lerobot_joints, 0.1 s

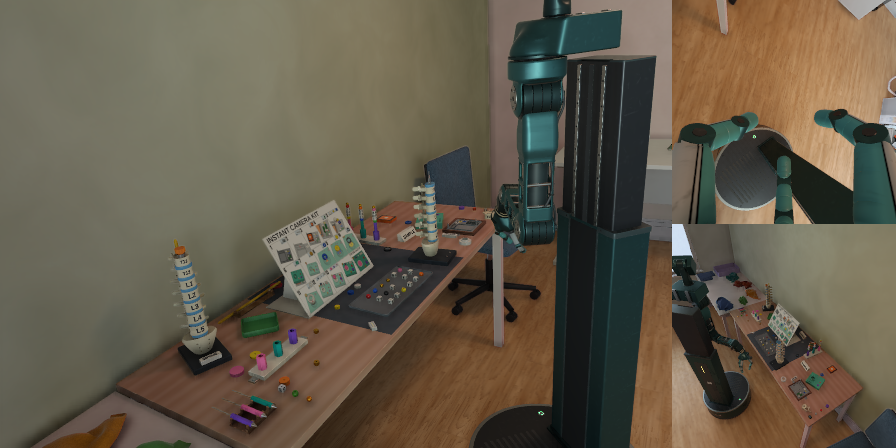R joints 107 -6 107 7 -61 117, -86 -339 126, -53 -13 -84, -50 85 18, 72, tips 0 -43 152, 42 24 153, -36 21 153. Torso joints 768. Base. Camera 808 1137 841, -16 -93 -33, -97 21 -12
{"j1.pos": 107.4, "j2.pos": -6.2, "j3.pos": 106.5, "j4.pos": 7.2, "j5.pos": -60.5, "j6.pos": 116.8, "grip.pos": 49, "thumb_x.pos": 0.0, "thumb_y.pos": -42.9, "thumb_z.pos": 152.2, "index_x.pos": 42.2, "index_y.pos": 24.3, "index_z.pos": 152.5, "middle_x.pos": -36.0, "middle_y.pos": 20.8, "middle_z.pos": 152.9, "t1.pos": 768.3, "forward.pos": 0.0, "left.pos": 0.0, "turn_left.pos": 0.0}

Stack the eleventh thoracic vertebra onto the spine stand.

{"j1.pos": 107.4, "j2.pos": -6.1, "j3.pos": 106.5, "j4.pos": 7.2, "j5.pos": -60.6, "j6.pos": 116.9, "grip.pos": 48, "thumb_x.pos": 0.0, "thumb_y.pos": -42.4, "thumb_z.pos": 152.2, "index_x.pos": 43.0, "index_y.pos": 25.5, "index_z.pos": 152.5, "middle_x.pos": -32.5, "middle_y.pos": 18.8, "middle_z.pos": 153.3, "t1.pos": 768.3, "forward.pos": -0.2, "left.pos": 0.0, "turn_left.pos": 0.0}
